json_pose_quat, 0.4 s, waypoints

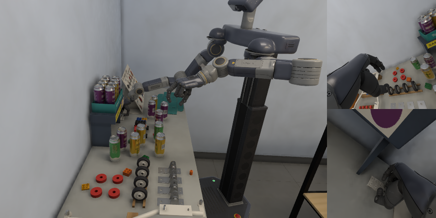R 660 -328 834, -1 0 -100, 95 -30 -1, 12, tips 18 28 106, 18 66 108, 6 44 75, -10 40 66, -21 39 60. L 492 268 1194, 37 0 -93, -93 0 -37, 41, tips 15 -19 124, 24 -75 126, 7 -75 126, -10 -40 66, -21 -39 60. Base. Camera 804 1122 1568, -27 -87 -42, -96 26 6
{"right": {"position": [0.660, -0.328, 0.834], "rotation": [0.003, -0.807, -0.591, 0.004], "gripper": 0.012, "thumb": [0.018, 0.028, 0.106], "index": [0.018, 0.066, 0.108], "middle": [0.006, 0.044, 0.075], "ring": [-0.010, 0.040, 0.066], "little": [-0.021, 0.039, 0.060]}, "left": {"position": [0.492, 0.268, 1.194], "rotation": [0.135, -0.694, 0.694, -0.133], "gripper": 0.041, "thumb": [0.015, -0.019, 0.124], "index": [0.024, -0.075, 0.126], "middle": [0.007, -0.075, 0.126], "ring": [-0.010, -0.040, 0.066], "little": [-0.021, -0.039, 0.060]}, "base": [0.000, 0.000, 0.000]}

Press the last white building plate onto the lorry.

{"right": {"position": [0.660, -0.327, 0.820], "rotation": [0.002, -0.807, -0.591, 0.003], "middle": [0.006, 0.044, 0.074]}, "left": {"gripper": 0.042, "thumb": [0.015, -0.018, 0.124], "middle": [0.006, -0.075, 0.126], "little": [-0.021, -0.039, 0.059]}}
